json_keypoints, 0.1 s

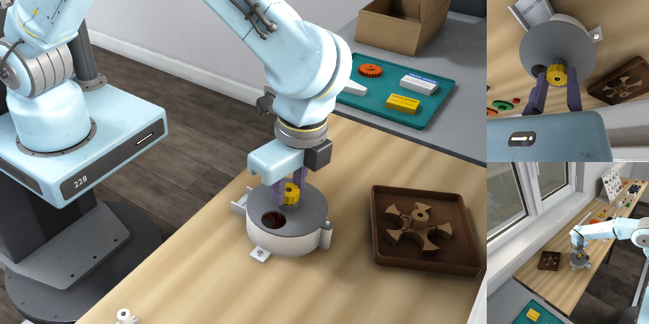R 636 26 78, 0 0 -100, 24 97 0, 30. Camera 858 -409 518, -45 62 -64, 81 59 0
{"arm": {"points": [635.6, 25.7, 197.6, 629.7, 1.7, 77.5, 641.4, 50.2, 77.6]}}

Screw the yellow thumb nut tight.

{"arm": {"points": [641.1, 21.4, 197.6, 627.2, 6.6, 77.5, 655.3, 36.6, 77.6]}}
